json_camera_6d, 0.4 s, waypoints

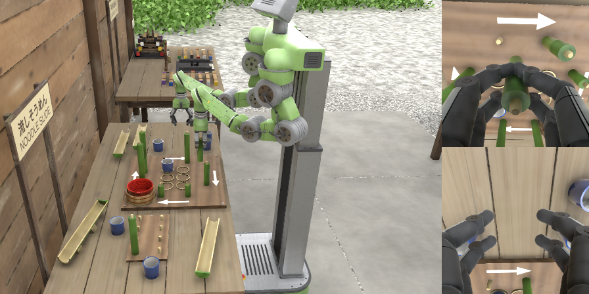R -222 -141 2290, -3 88 47, 100 -1 8, 51, tips 19 -33 147, 18 34 146, -18 34 146, -18 -34 147. L -97 -6 1930, -3 89 46, 8 46 -88, 0, tips 20 3 145, 18 -6 145, -18 -4 145, -18 5 145. Base. Camera 1086, 3 -88 -47
{"right": {"position": [-0.222, -0.141, 2.290], "rotation": [-0.079, -0.469, 0.879, 0.996, -0.012, 0.083], "gripper": 0.051, "thumb": [0.019, -0.033, 0.147], "index": [0.018, 0.034, 0.146], "middle": [-0.018, 0.034, 0.146], "ring": [-0.018, -0.034, 0.147]}, "left": {"position": [-0.097, -0.006, 1.930], "rotation": [0.996, -0.012, 0.087, 0.083, 0.463, -0.883], "gripper": 0.000, "thumb": [0.020, 0.003, 0.145], "index": [0.018, -0.006, 0.145], "middle": [-0.018, -0.004, 0.145], "ring": [-0.018, 0.005, 0.145]}, "base": [0.000, 0.000, 0.000]}

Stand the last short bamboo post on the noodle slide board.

{"right": {"position": [-0.222, -0.141, 2.290], "rotation": [-0.079, -0.470, 0.879, 0.996, -0.012, 0.083], "gripper": 0.051, "thumb": [0.019, -0.033, 0.147], "index": [0.018, 0.034, 0.146], "middle": [-0.018, 0.034, 0.146], "ring": [-0.018, -0.034, 0.147]}, "left": {"position": [-0.074, 0.005, 1.982], "rotation": [0.996, -0.017, 0.084, 0.082, 0.471, -0.878], "gripper": 0.000, "thumb": [0.019, -0.023, 0.127], "index": [0.018, 0.033, 0.116], "middle": [-0.018, 0.033, 0.117], "ring": [-0.018, -0.033, 0.116]}, "base": [0.000, 0.000, 0.000]}
